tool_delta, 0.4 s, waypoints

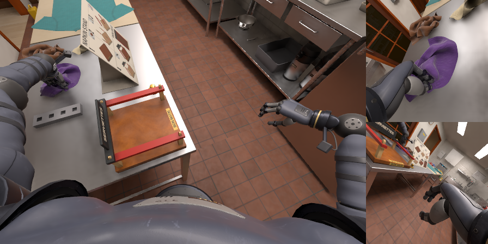R 331 499 305, -32 90 28, -67 -43 61, 34, tips 15 22 125, 24 71 126, 6 72 125, -10 40 66, -21 39 60. L -622 580 554, 0 100 0, 85 0 -53, 0, tips 14 -38 126, 25 -50 126, 6 -50 126, -10 -43 56, -22 -42 51. Base. Head 5 60. Camera 596, 0 87 50, 100 0 0

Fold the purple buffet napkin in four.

R500501500t500500500i500501500r500500499l500500500 L499501489500500500500t502484495i498507498m499506497r500500500l500500500 B500500500 E500500
